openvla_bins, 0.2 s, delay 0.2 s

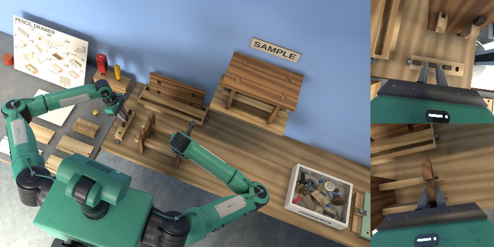R -4 90 1549, 7 7 100, 93 36 -9, 18. L -306 -34 1661, 35 60 72, -35 80 -49, 20. Base. Camera 1541, 9 -47 -88

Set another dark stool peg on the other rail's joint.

128 128 128 128 128 128 0 129 123 120 128 128 128 1 128 128 128
